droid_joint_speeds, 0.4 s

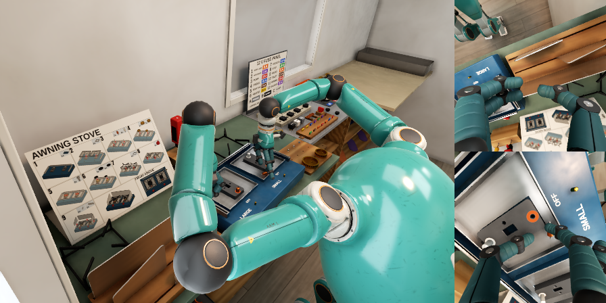R joints 131 44 -85 101 -76 83 101, 465 5 93, 1 0 -100, -96 30 -1, 53, tips 0 -3 139, 12 32 150, -12 103 128. L joints 144 120 -83 125 -62 109 115, 331 391 224, 0 0 -100, 25 97 0, 20, tips 0 19 129, 12 -18 131, -12 -18 131. Torso joints 347. Base. Camera -137 725 752, 62 -56 -55, -64 -76 5

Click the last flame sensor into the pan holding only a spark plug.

[0.03, -0.02, 0.02, -0.04, 0.03, 0.03, -0.01, 0.58, 0.000, 0.000, 0.000, 0.000, 0.000, 0.000, 0.000, 0.000, 0.000, 0.00, 0.00, 0.00, 0.00, 0.00, 0.00, 0.00, 0.84, 0.000, 0.000, 0.000, 0.000, 0.000, 0.000, 0.000, 0.000, 0.000, 0.000, 0.000, 0.000, 0.000]
